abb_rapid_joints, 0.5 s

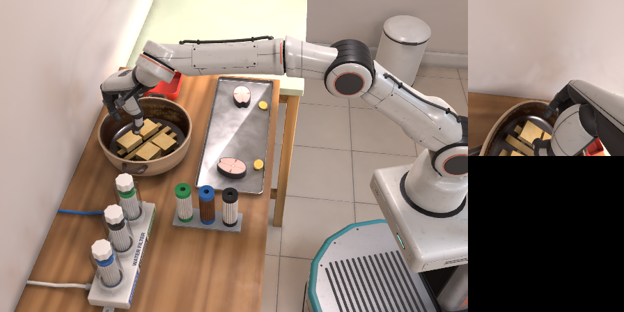R joints 17 48 50 -41 61 28, 837 -299 104, 2 -1 -100, 63 -77 1, 31, tips 21 30 176, 22 102 178, 9 62 105, -14 57 94, -31 56 85. Torso joints 443. Base. Camera 748 704 1048, -14 -65 -74, -98 19 1
MoveAbsJ [17.2,48.2,49.5,-41.3,60.7,27.7], vmax, fine, tool0;
g_MoveTo 30.6;
Set_thumb [21.3,30.1,176.3];
Set_index [21.8,102.4,177.8];
Set_middle [9.1,61.7,105.1];
Set_ring [-13.9,56.8,94.1];
Set_little [-30.5,55.8,84.8];
Set_torso [443.0];
Set_base [0.0,0.0,0.0];

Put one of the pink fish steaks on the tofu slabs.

MoveAbsJ [17.2,48.3,47.0,-41.4,63.4,25.4], vmax, fine, tool0;
g_MoveTo 30.9;
Set_thumb [21.2,30.2,176.0];
Set_index [21.6,102.9,177.7];
Set_middle [9.1,61.8,105.7];
Set_ring [-13.9,56.8,94.0];
Set_little [-29.9,55.7,84.1];
Set_base [-0.1,-0.1,0.0];
